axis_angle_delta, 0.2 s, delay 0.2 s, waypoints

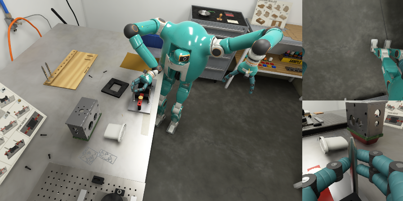R 558 -108 1017, 97 -15 -17, -16 -99 -1, 5, tips 0 -11 145, 12 11 146, -12 11 146. L 352 436 1193, 1 0 -100, 0 -100 0, 126, tips 0 75 145, 12 -74 147, -12 -74 147. Base. Camera 1210 322 1804, -60 -28 -75, -50 86 8

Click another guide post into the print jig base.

right position: 0.0 0.0 -1.2; rotation: -0.25 0.97 0.02 0.2; gripper: 0.0; thumb: 0.0 2.9 -1.8; index: 0.0 -2.5 -1.3; middle: 0.0 -2.4 -1.3
left position: -0.1 0.0 0.1
base: 0.0 0.0 0.0
